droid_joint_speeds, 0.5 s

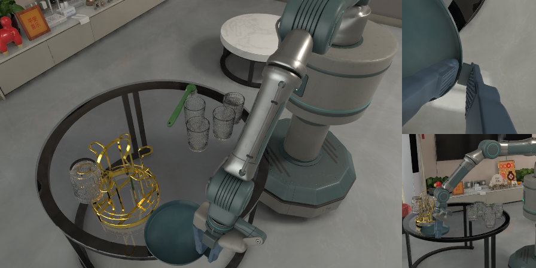R joints -37 81 53 -4 38 6, 627 437 38, 14 4 -99, -56 83 -4, 17. Torso joints 27. Camera 770 727 789, -25 -66 -71, -94 34 1

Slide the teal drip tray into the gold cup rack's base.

[0.06, 0.00, 0.00, -0.05, -0.01, -0.01, 1.00, 0.000]
